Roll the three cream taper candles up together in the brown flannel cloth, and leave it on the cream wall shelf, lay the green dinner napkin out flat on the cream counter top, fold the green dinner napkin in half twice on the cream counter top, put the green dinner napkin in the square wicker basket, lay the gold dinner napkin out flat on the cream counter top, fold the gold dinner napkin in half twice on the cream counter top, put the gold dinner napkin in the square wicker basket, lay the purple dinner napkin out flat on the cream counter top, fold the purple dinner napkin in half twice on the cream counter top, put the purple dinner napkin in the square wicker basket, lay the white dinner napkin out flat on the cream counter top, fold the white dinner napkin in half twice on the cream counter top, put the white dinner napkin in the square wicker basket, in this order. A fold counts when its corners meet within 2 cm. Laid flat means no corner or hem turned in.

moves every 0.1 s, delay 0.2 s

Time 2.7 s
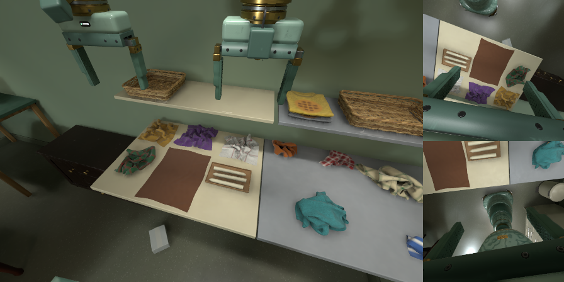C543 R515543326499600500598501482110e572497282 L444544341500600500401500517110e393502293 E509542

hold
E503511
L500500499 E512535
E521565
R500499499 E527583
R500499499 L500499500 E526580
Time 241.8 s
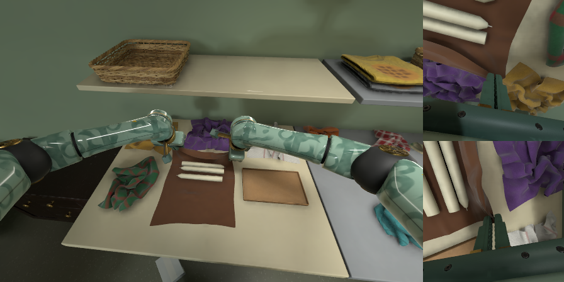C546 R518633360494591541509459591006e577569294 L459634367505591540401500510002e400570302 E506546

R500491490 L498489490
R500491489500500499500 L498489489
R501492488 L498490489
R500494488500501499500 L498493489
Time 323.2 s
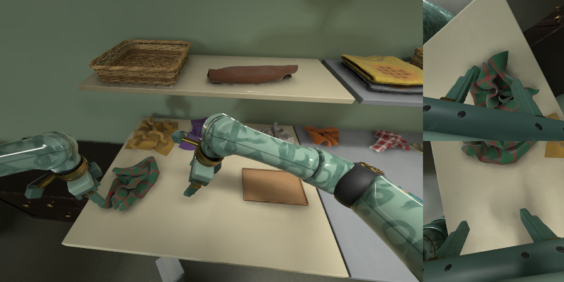C546 R482613318459591508510496599086e570579292 L405630313500600500443500582059e361549263 E506546

R521498495500499504500 L495512501500513500500
R521498495501500504497 L495512500500512501495
R521499495501500504500 L495512501501512501500
R521498495501500504497 L495513501501511500497
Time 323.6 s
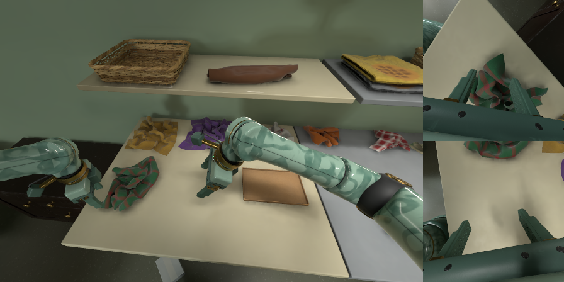C546 R491612316453588509510495599080e581581287 L403635314500600499461501592054e361550263 E506546

R520498495501500504500 L495513501500511500500
R520499496501500504497 L495512501500511500497
R519499496500499504500 L496511500500510500500
R518498496501499504497 L497510500500508500500
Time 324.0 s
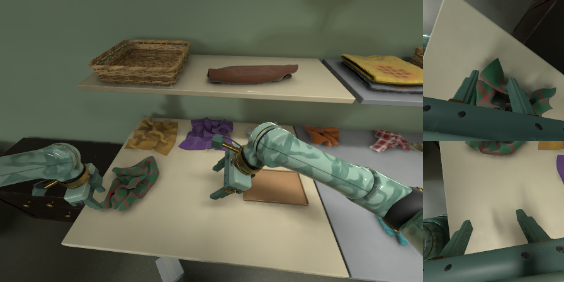C546 R500611314448584511511493599074e591583280 L400641314500600500477500597048e362552264 E506546

R516499495501500503500 L499509500500506500500
R515499496501500503497 L500508500501504500500
R514499496501500503500 L500507500501502500500
R513498497501500504497 L500507500500501500497
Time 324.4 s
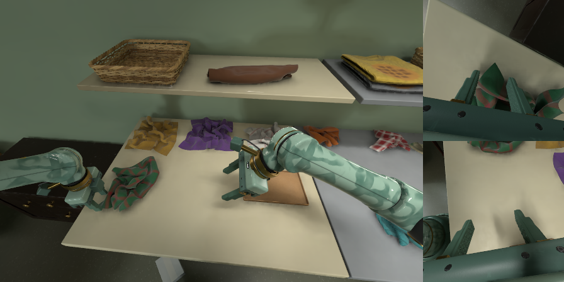C546 R507611312443581512510492599068e599584273 L399645315500600500489500599048e362553265 E506546

R511499497 L500507499
R509499498500500503497 L500506499
R507499499500500503500 L500505500
R505499499501500502500e503504491 L500503500500500500497
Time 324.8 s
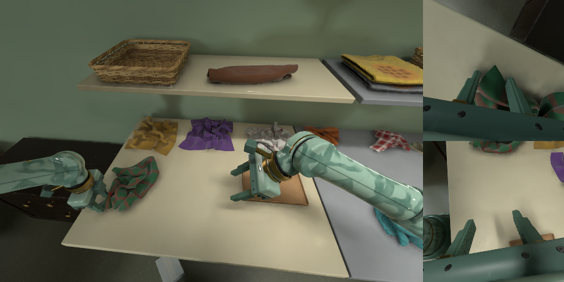C546 R513610311440579513510492599062e605584268 L399649314500600500490500600045e363555266 E506546

R502499499501500502500e501504494 L500501500
hold
hold
R500499500500500500497
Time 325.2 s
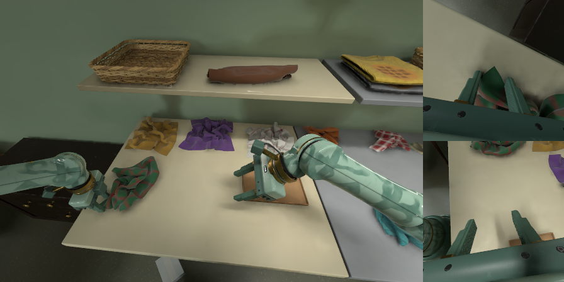C546 R514610311437576514511491599062e607585264 L399650315500600500490500599042e363555266 E506546

L500501499500500500493
hold
hold
hold
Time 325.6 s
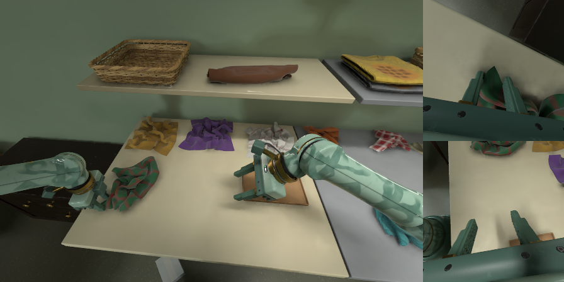C546 R514610311437576514511491599059e607585264 L399650315500600500490500599035e363555266 E506546

L500501499500500500494
hold
hold
hold
L501501499499500500492
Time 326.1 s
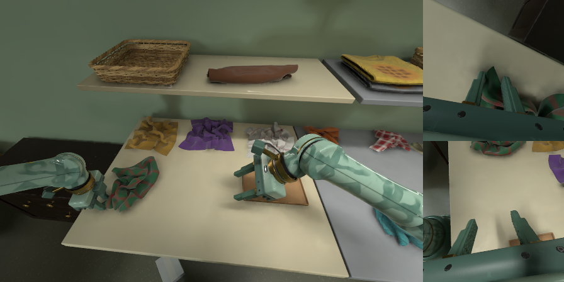C546 R514610311437576514511491599059e607585264 L399650315500600501490499599029e363555266 E506546

hold
L500501499499500500503
hold
L500501500500500500490
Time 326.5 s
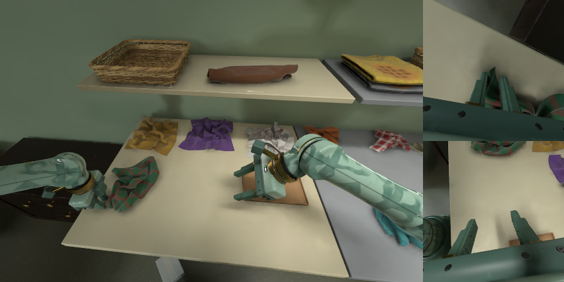C546 R514610311437576514511491599059e607585264 L399650315500600500490500599024e363555266 E506546

R500500500 L500501500500500500490
L500501499500500500503
hold
hold
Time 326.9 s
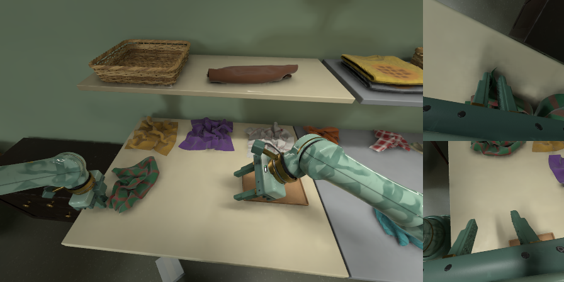C546 R514610311437576514511491599059e607585264 L399650315500600500490500599017e363555266 E506546

L500501500500500500491
L500501500500500500491
L500501499500500500504
hold
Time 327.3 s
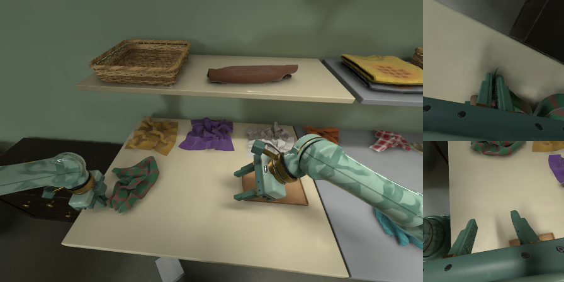C546 R514610311437576514511491599059e607585264 L399650315500600501490499599007e363555266 E506546

hold
L500501500499500501494
L500501500499499501494
hold
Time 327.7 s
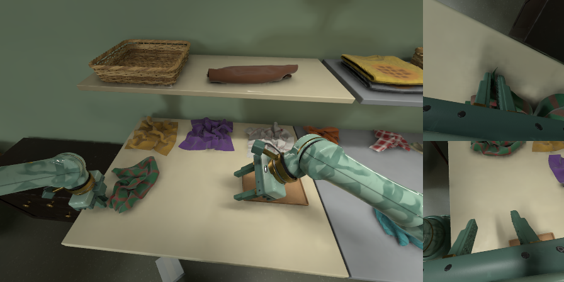C546 R514610311437576514511491599059e607585264 L399650315500600501490500600011e363555266 E506546

L500501499500500500500
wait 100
R500500500
hold
R500500500
hold
hold
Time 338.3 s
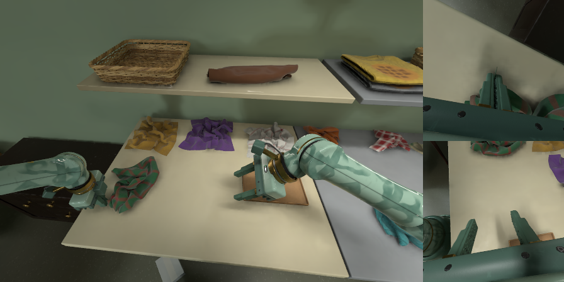C546 R514610311437576514511491599059e607585264 L399650315500600500489500599002e363555266 E506546

L501498500501500500500
L502494500501499500500
L503487501502498499500
L505480502502497499500
L506475502502497500500
L507473502502497500500
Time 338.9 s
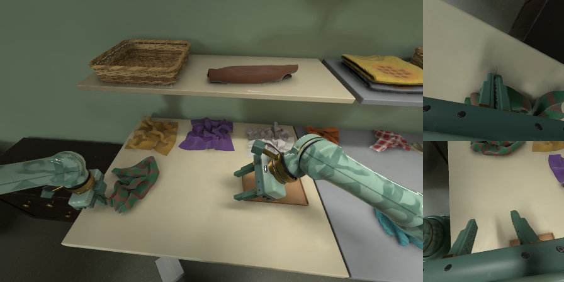C546 R515610311437576514511491599059e607585264 L400647315500600502488498599002e363554265 E506546

L508471503502497500500
L509469503502497500500
L509469503503497499500
L509471503503497499500
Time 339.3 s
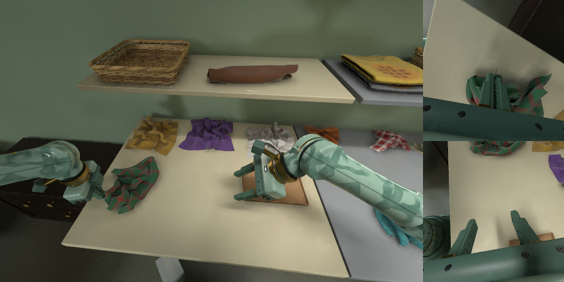C546 R514610311437576514511491599059e607585264 L403635316500600505483495598002e361551263 E506546

L510472503503496499500
L512472503503496499500
L513472503503496499500
L514471504504496499500
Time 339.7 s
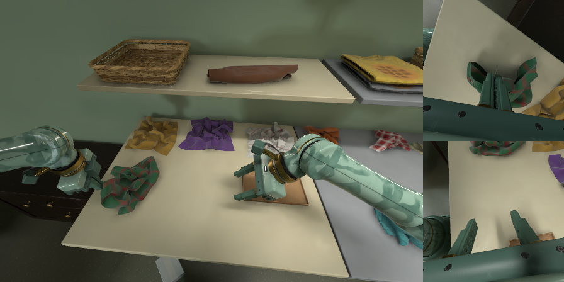C546 R515610311437576514511491599059e607585264 L408622318501599510478490597002e360548261 E506546

L516471504504496499500
L517470504504495498500
L518469505504495498500e503493510
L519469505504496499500
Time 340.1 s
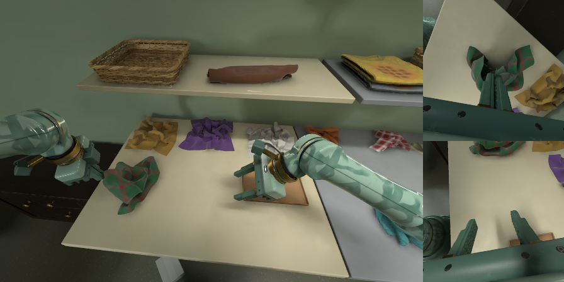C546 R515610311437576514511491599059e607585264 L414610319502599516472485595002e361546262 E506546

L519469505504496499500
L520469504504495498500
L519469504504495498500
L519469504504496499500
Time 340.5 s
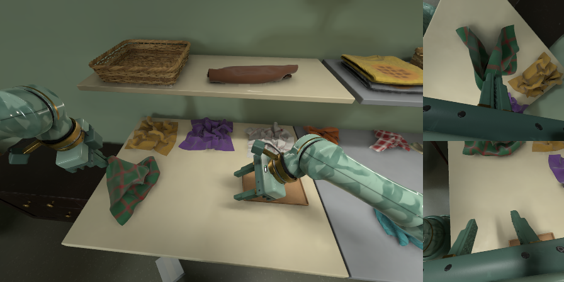C546 R514610311437576514511491599059e607585264 L422597321502597522465480592002e362544267 E506546

L519470504504496499500
L518471503504495498500
L518470503505495498500
L519469503505496498500
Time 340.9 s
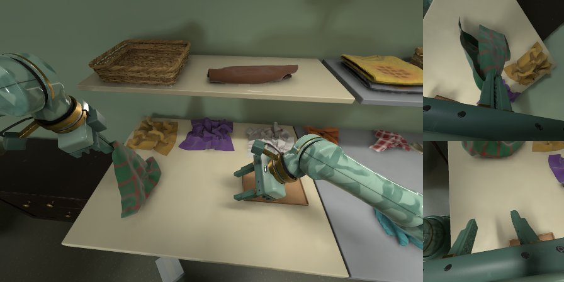C546 R514610311437576514511491599059e607585264 L430583323503596528458475587002e366541274 E506546

L521467503505496497500
L521466503505496497500
L521465503505496498500
L522465503505495497500
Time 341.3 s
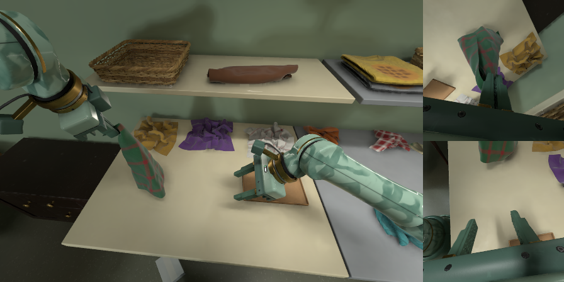C546 R514610311437576514511491599059e607585264 L438570324504593536451471582002e370535281 E506546

L522465503505495497500
L521467503505496498500
L520470502505496498500
L518472502504496497500
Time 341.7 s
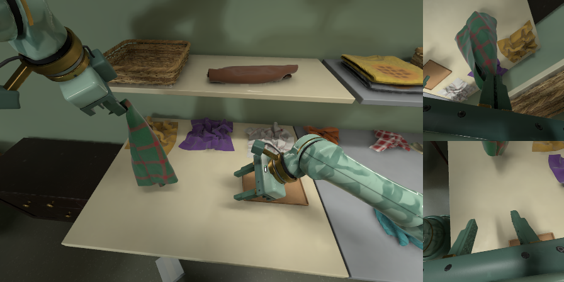C546 R514610311437576514511491599059e607585264 L448555326505590543445467576002e377525288 E506546

L515476502504497497500
L512480501504497498500
L508486501504497498500
L506490501503498498500
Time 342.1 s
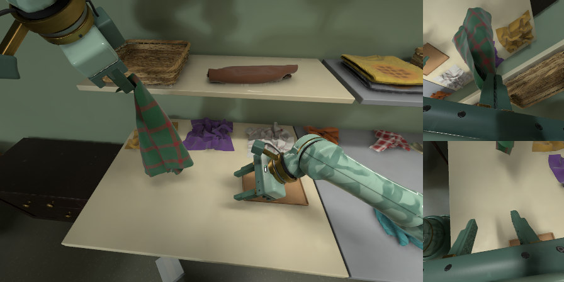C546 R514610311437576514511491599059e607585264 L455543327505587549439464571002e384516291 E506546

L503495500502499499500
hold
L500500500
hold
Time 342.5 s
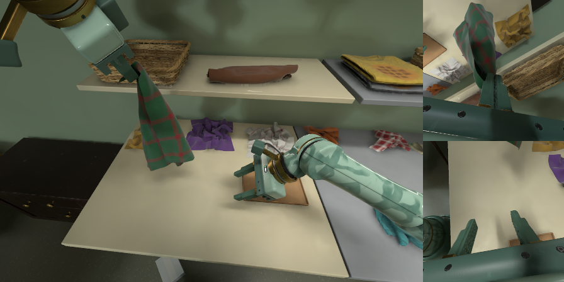C546 R514610311437576514511491599059e607585264 L458538328505585552436463567002e387512291 E506546

hold
hold
hold
hold
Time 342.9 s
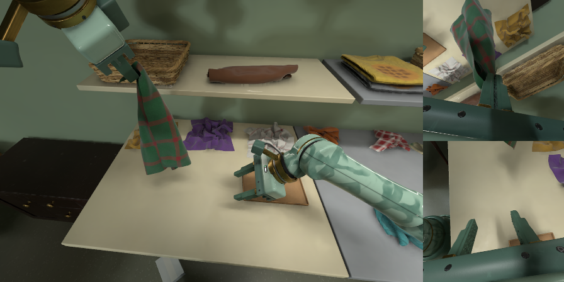C546 R514610311437576514511491599059e607585264 L458538328505585553436462567002e387512291 E506546

hold
hold
hold
hold
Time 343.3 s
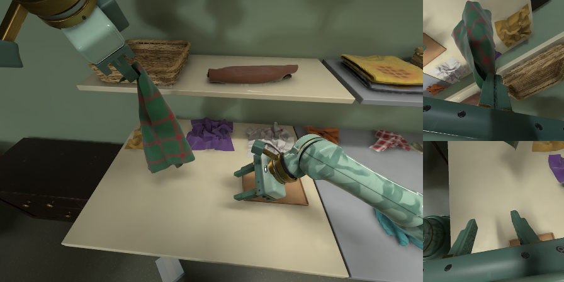C546 R515610311437576514511491599059e607585264 L458539328505585553436462567002e387512291 E506546

hold
hold
hold
hold
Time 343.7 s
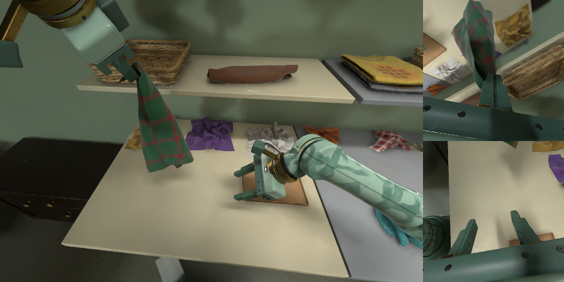C546 R515610311437576514511491599059e607585264 L458539328505585553436462567002e387512291 E506546

hold
hold
hold
hold
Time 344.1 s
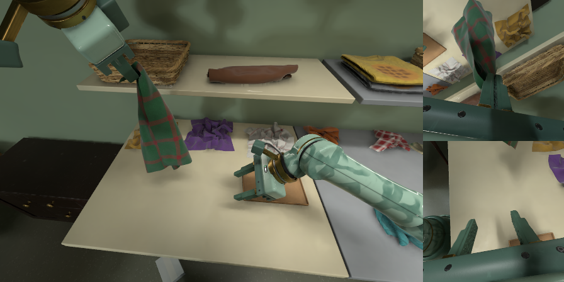C546 R514610311437576514511491599059e607585264 L458539328505585553436462567002e387512291 E506546

hold
hold
hold
hold
